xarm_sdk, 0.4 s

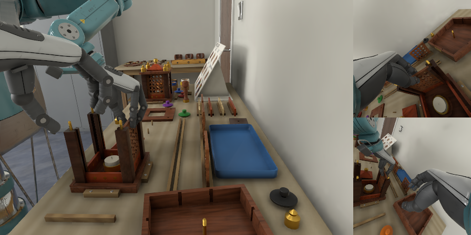R 423 -206 1058, 2 36 -93, 74 62 26, 47, tips 15 16 124, 24 78 126, 6 78 126. L 431 7 964, 7 1 -100, -99 -13 -8, 3, tips 17 -36 125, 24 -53 126, 7 -55 126. Base. Camera 590 -494 1153, -9 94 -34, 100 8 -5
right.set_servo_cartesian([422.6, -206.0, 1058.3, 164.5, -14.5, 134.1])
right.set_gripper_position(414)
right.move_thumb(14.9, 16.2, 124.1)
right.move_index(24.0, 78.0, 125.6)
right.move_middle(6.3, 78.0, 125.6)
left.set_servo_cartesian([430.8, 6.7, 963.6, -175.7, 0.3, -82.6])
left.set_gripper_position(26)
left.move_thumb(16.6, -36.1, 125.1)
left.move_index(24.3, -52.6, 126.4)
left.move_middle(6.8, -55.4, 125.7)
base.move(0.0, 0.0, 0.0)

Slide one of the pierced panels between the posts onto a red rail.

right.set_servo_cartesian([422.5, -205.9, 1058.6, 164.5, -14.5, 134.1])
right.set_gripper_position(419)
right.move_thumb(15.0, 15.9, 124.1)
right.move_index(24.0, 78.5, 125.5)
right.move_middle(6.3, 78.5, 125.6)
left.set_servo_cartesian([430.8, 6.6, 966.3, -175.5, 0.3, -82.5])
left.set_gripper_position(89)
left.move_thumb(17.2, -30.9, 124.0)
left.move_index(24.6, -59.4, 127.0)
left.move_middle(6.7, -60.8, 125.2)
base.move(-0.1, 0.2, 0.0)
